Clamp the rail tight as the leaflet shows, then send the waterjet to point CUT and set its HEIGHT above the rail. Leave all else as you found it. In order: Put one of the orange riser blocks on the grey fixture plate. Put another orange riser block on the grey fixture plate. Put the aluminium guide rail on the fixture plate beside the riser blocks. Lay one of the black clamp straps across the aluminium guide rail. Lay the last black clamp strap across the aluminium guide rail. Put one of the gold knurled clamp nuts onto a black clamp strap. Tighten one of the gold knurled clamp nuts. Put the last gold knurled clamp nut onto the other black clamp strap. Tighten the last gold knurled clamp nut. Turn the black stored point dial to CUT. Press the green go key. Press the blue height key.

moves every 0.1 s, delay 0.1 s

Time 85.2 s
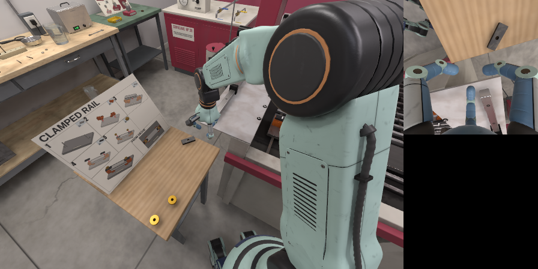C552 R502633359500600501475499597047t500468633i527516633m473516633e532522290 E488552

R454508515500490501500
R464518512500491500500
R474527508500493500500
R487527504
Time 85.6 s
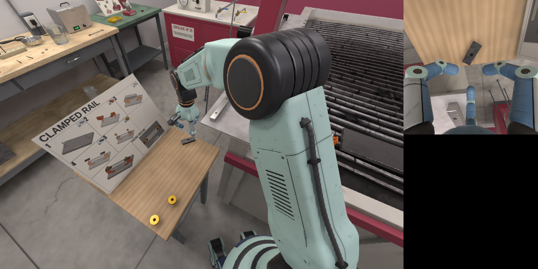C552 R484639365500600500462500592047t500468633i527516633m473516633e522531298 E488552

R497521501500499501500
R500511500
hold
hold
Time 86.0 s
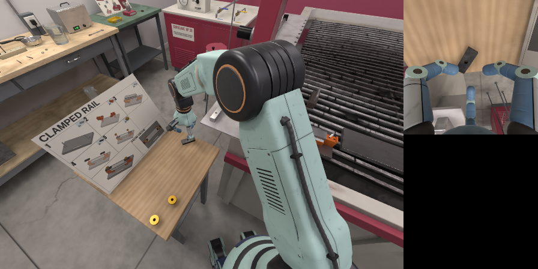C552 R481646366500600500460500592047t500468633i527516633m473516633e519536302 E488552

hold
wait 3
R501507499
R502515497500501500500
R502523497500502499500
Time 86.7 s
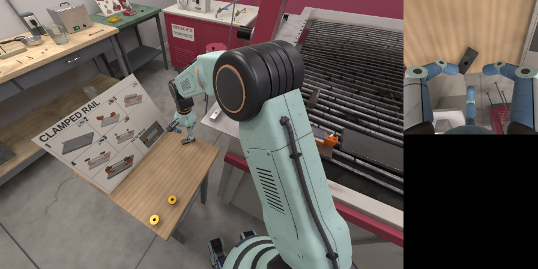C552 R482648366500600500460500592047t500468633i527516633m473516633e519536303 E488552

R501527499
R500522499
R501514499
R501507500
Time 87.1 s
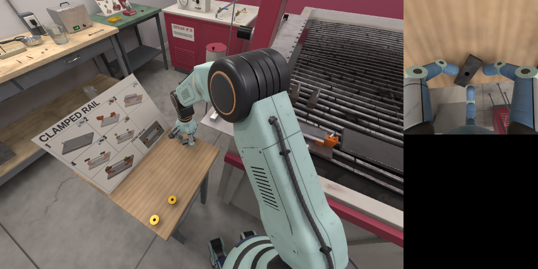C552 R482658365500600500462500592047t500468633i527516633m473516633e517541306 E488552

hold
hold
hold
Rt500504500i496497500m504497500
hold
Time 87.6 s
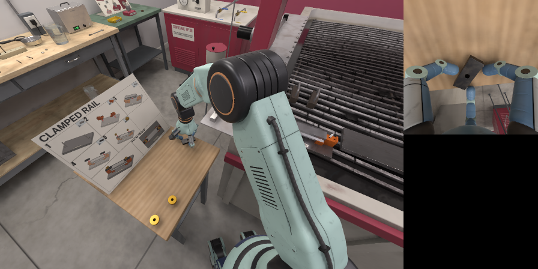C552 R482659365500600500462500592047t500468633i527516633m473516633e516541306 E488552

Ri496497500m504497500
Rt500507500i496498500m505498500
Ri496498500m505498500
Rt500500499i495498500m505498500
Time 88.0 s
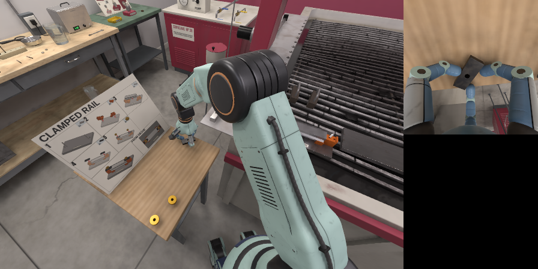C552 R482659365500600500462500592036t500474633i522513633m478513633e516541306 E488552

Ri500500499m504497500
Ri501500499m505496499
Rm502498500
Rt500503499i496497499m502498498
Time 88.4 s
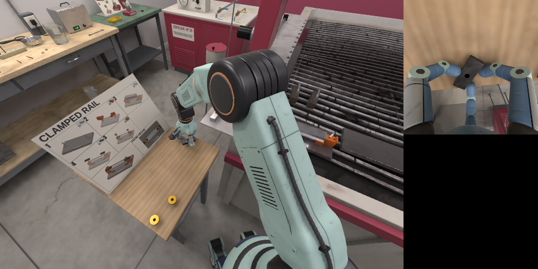C552 R482659365500600500462500592033t500472632i521513632m482511633e516541306 E488552

Rt500506498i493496497m503497497
Rt500507498i492495497m505496496
hold
Rt500506498
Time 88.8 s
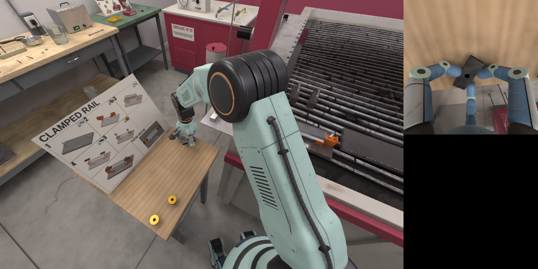C552 R482659365500600500462500592027t500474632i516511631m484511632e516541306 E488552

Ri498496499
Ri498495499m503495498
hold
R500495500
R500487500
R500474499500501500500
R502459499
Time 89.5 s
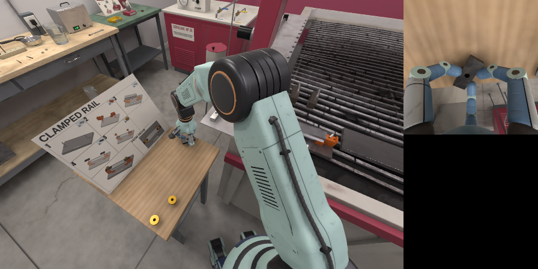C552 R482657365500600500462500592027t500474633i516511632m485511632e517540305 E488552

R511454498500503500500t500506497i499494498m501495498
R526458497500505500500
R540469496500506500500
R549480495499507500500
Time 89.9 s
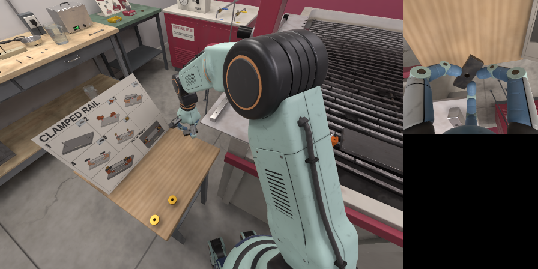C552 R486641364500600500465500594027t500474633i516511632m485511632e523530298 E488552

R554488494499508500500
R554495494500509500500
R555498494500509499500i499495498m500494499
R554499494499508499500
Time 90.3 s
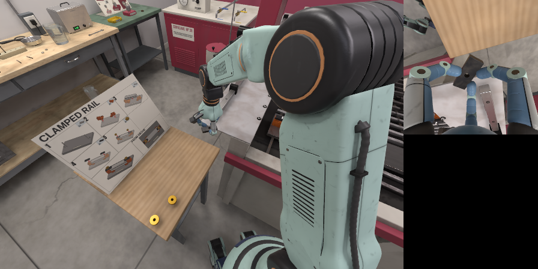C552 R510633362499600501477499597027t500474633i516510632m485511632e534523292 E488552

R554500494499508499500
R555500495500508499500
R555500496500508499500
R555500496500508499500
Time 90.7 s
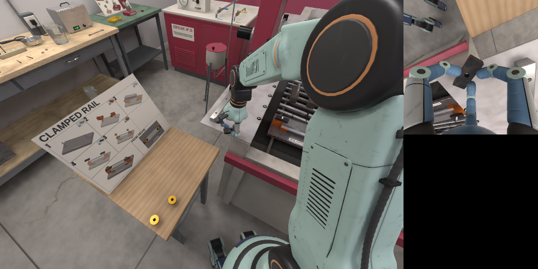C552 R534633359499600500489500599027t500474633i516510632m484510632e543519288 E488552

R555500497500508499500
R555500499500509499500
R555500500500509499500
R555500500500508499500
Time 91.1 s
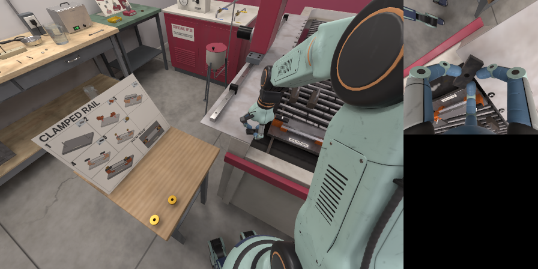C552 R558633358499600500502500600027t500473633i516510632m484510632e550518287 E488552

R556499501500508499500
R555499502500508499500
R554500503500508500500
R555500504500508500500
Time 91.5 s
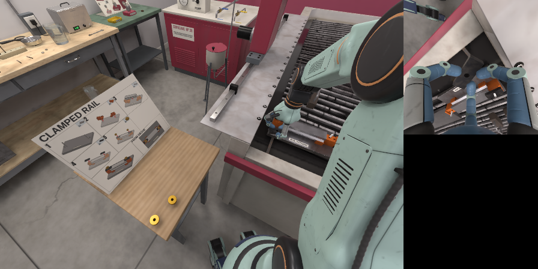C552 R582633358500600500514500599027t500473633i516510632m484510632e558520290 E488552

R555500505500508499500
R555500506500508499500i500494498m501495498
R555500506500508499500
R554500506500508499500
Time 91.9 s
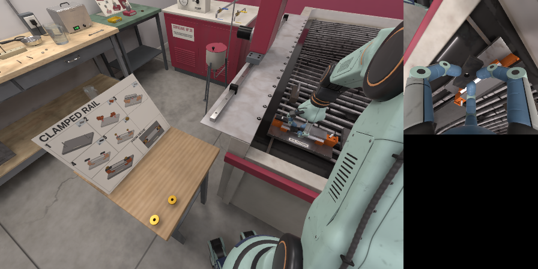C552 R607633360499600500526500596027t500473633i516510632m484510632e569525295 E488552

R555500506500508499500
R554500507500508499500
R554501507500508499500
R553503506500507499500
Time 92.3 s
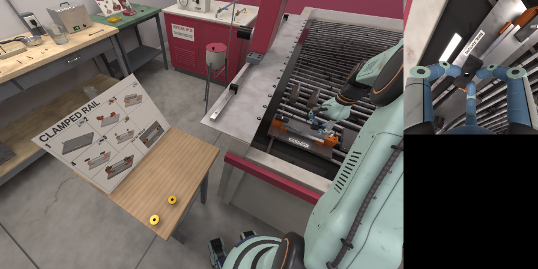C552 R630633362499600500538500593027t500473633i516510632m485510632e582534300 E488552

R547509505500507499500i496497497m504497496
R539518505500507500500
R526523503501505500500
R511523502
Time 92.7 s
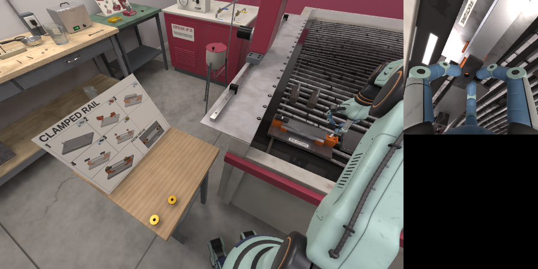C552 R651637365499600499548501588026t500474633i515511632m486511631e595547304 E488552

R502515501500501499500m501495498
R499506500
hold
hold
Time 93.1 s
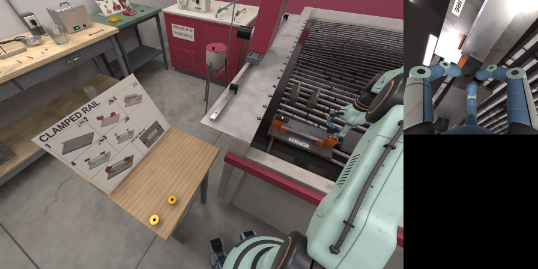C552 R654644365500600500550501587025t500474633i514511631m486511631e598551306 E488552

Rm502496498
hold
hold
hold
R501501500503500503500
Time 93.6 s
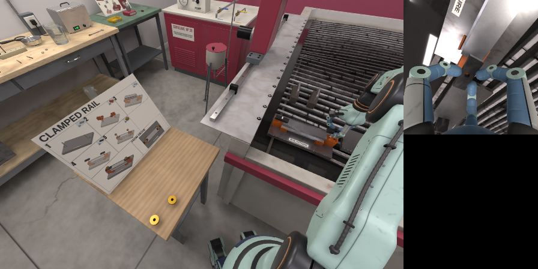C552 R654644365500600500550500587025t500474633i514511631m486511631e597551306 E488552

R501503500505499506500
R501504499504500505500
R501504500502500503500
R500504500
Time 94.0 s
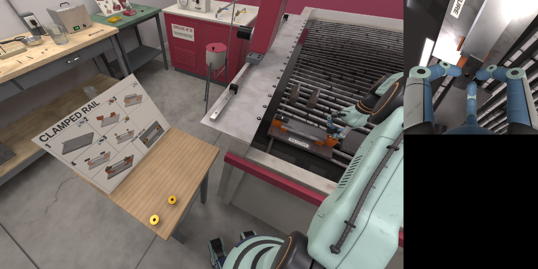C552 R654645365494600504549499587025t500474633i514511631m486511631e599552305 E488552

R500504500
hold
hold
hold
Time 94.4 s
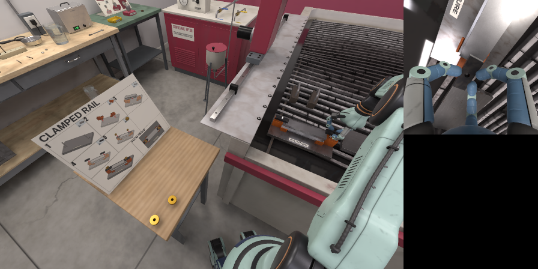C552 R654647365493600505549499587025t500474633i514511631m486511631e600553305 E488552

R500500500
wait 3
R500504500
R499509499499500500500
R499511500
R500509500
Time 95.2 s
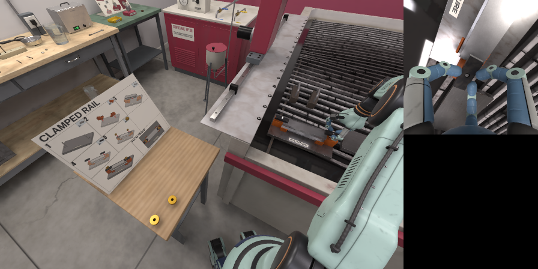C552 R654648365493600505549499587025t500474633i514511631m486511631e600553306 E488552

R500505500
hold
hold
R500500500
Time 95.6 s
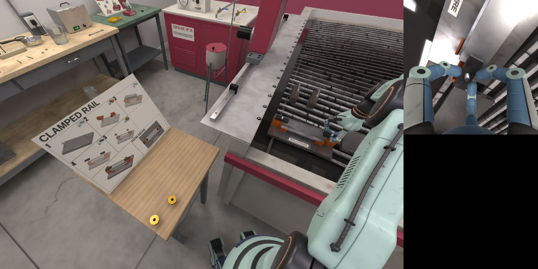C552 R654651365493600504549500587025t500474633i514511631m486511631e601555306 E488552

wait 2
Rt500503499i499498499m501498499
Rt500499500i499500500m501500500
Rt500498500i502501500m498501500
R500501500t500496499i504502500m496502500
Rt500492501i511505501m489505501
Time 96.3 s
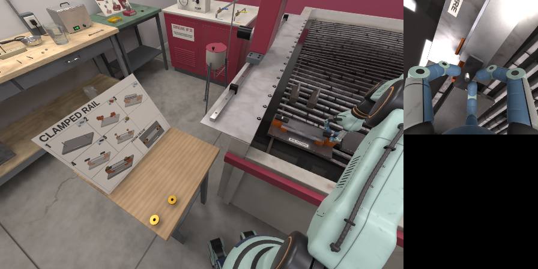C552 R654651365493600504549500587027t500472633i514511631m486511631e601555306 E488552

Rt500494501i511504501m488504501
Rt500499500i509503501m491503501
hold
Rt500503499i502500501
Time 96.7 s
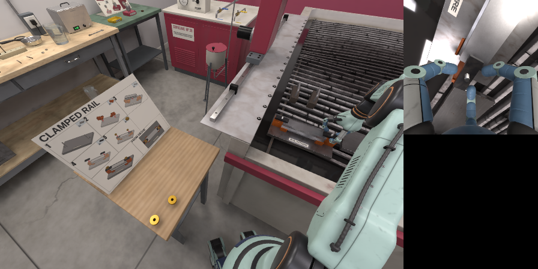C552 R654652365493600504549500587046t500466634i525515632m475516632e601555306 E488552

hold
hold
R500492500
R499482500m499499501
R492470499500498500500
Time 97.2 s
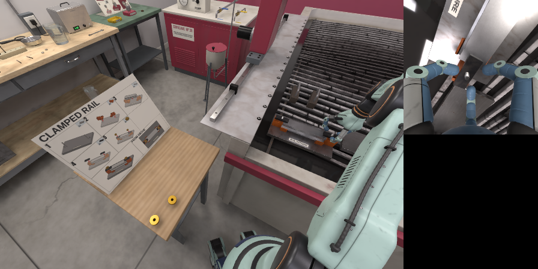C552 R654650365493600504549500587046t500469633i527515633m474516632e601554306 E488552

R482464498500497500500
R467471496500496499500
R454484495500494499500
R448493495500494500500
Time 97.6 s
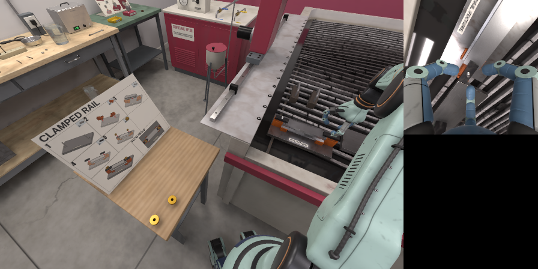C552 R643637364494600505545499589046t500469633i527515633m473515633e593544303 E488552

R448498495499494500500
R448500495499494500500
R447500495500494500500
R446500495500494500500
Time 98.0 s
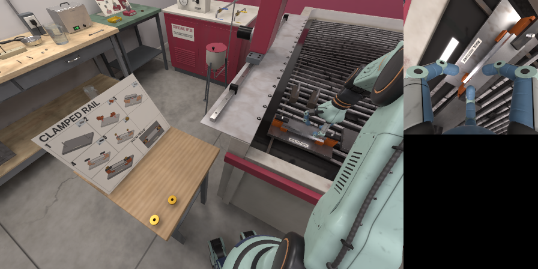C552 R620636362494600504536498593046t500469633i527515633m473515633e580532299 E488552

R447500494500495500500
R448500493499495500500
R448500492499494500500
R448500489500494500500
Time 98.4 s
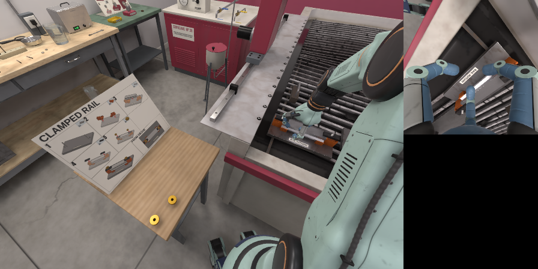C552 R597636359495600503528498596046t500469633i527515633m473515633e567524294 E488552

R448500487500494500500
R449500485500494500500
R449500484500495500500
R450500482499495500500
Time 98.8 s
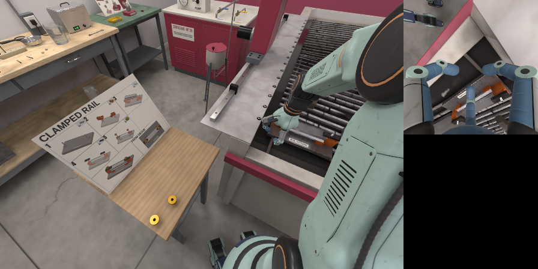C552 R575636353496600503520498598046t500469633i527515633m473515633e557519288 E488552

R451500480499495500500
R453500478500495500500
R453500477500495500500
R453500476499495500500
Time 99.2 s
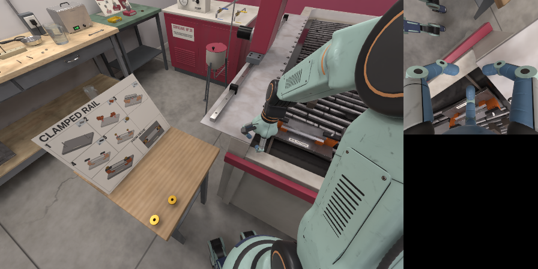C552 R553636344498600503512497599046t500469633i527515633m473515633e549514280 E488552

R453500474499495501500
R454500473499495501500
R455500472499495501500
R457500471500495500500
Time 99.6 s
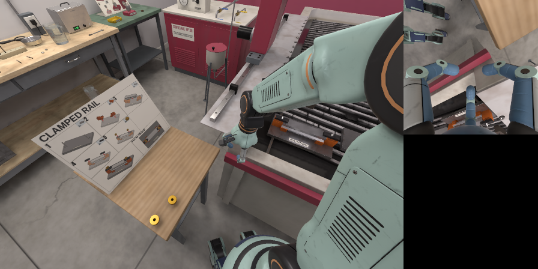C552 R535636334498600502506498600046t500469633i527515633m473515633e545512272 E488552

R457500470500495500500
R456499469499495501500
R457500468499496501500
R458500467499496500500
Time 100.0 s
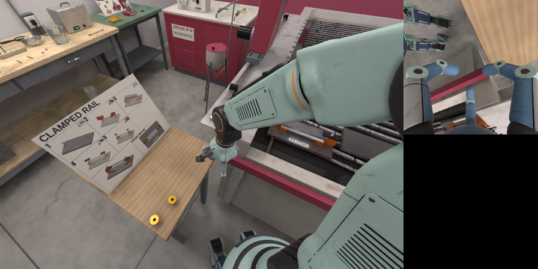C552 R514636320499600502497498600046t500469633i527515633m473515633e542510265 E488552

R458500467499496500500
R458500468499496501500
R458501467499496501500
R459501467498495501500
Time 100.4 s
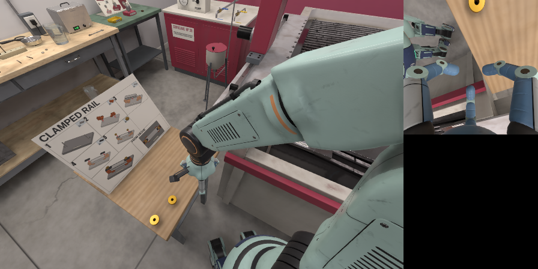C552 R495636305499600502491498600046t500469633i527515633m473515633e540509263 E488552

R459500467498495500500
R458500467499496500500
R458501468499496501500
R458502468499496501500
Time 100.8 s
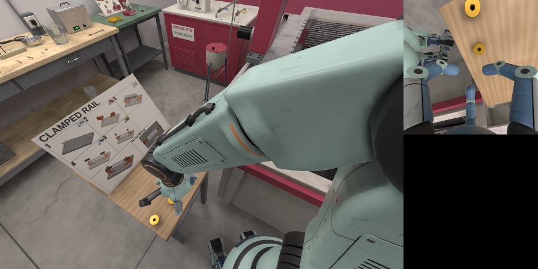C552 R478636290500600502485498599046t500469633i527515633m473515633e534510263 E488552

R460504469499496500500
R466512474499496500500
R472519479499496500500
R483521488
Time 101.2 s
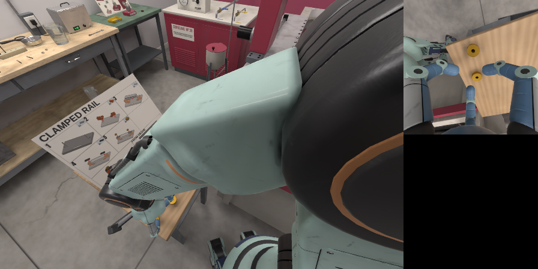C552 R462640278501600501478499598046t500469633i527515633m473515633e522513263 E488552

R494519496499499501500
R500511501
hold
R500500500
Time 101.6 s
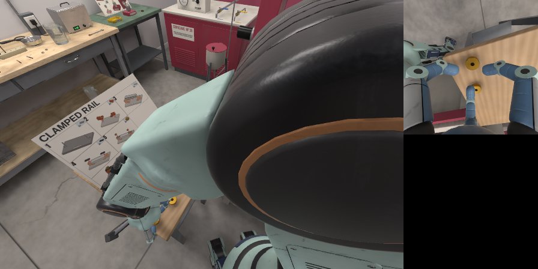C552 R459646276500600501477500597046t500469633i527515633m473515633e514517265 E488552

hold
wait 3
R499506500i498499499m502499499
R497514501t500502500i495497498m505497498
R496522501t500499500i499499499m502499499
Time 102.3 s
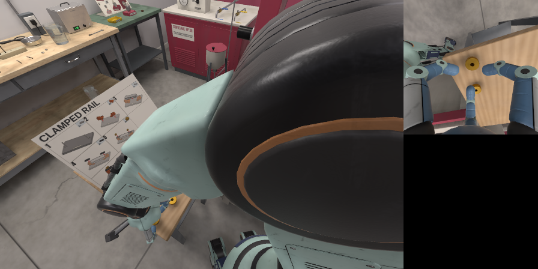C552 R459647276500600500477500597046t500469633i526515633m473515633e513517265 E488552

R497526500t500502499i497498499m504498499
R499521500t500499500i500500501m500500501
R500513500t500502499i497498499m503499499
R501506500t500502500i501501501m498501501
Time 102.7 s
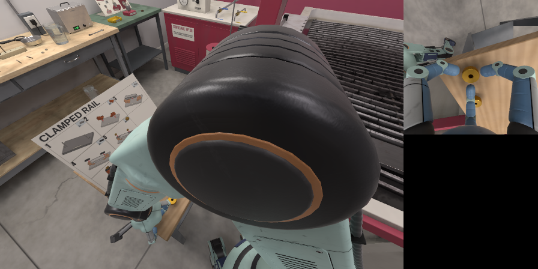C552 R458657276500600500477500597040t500470632i523513631m477513632e506522267 E488552

hold
R500500500m498501501
hold
Rt500505500i496498500m504498500
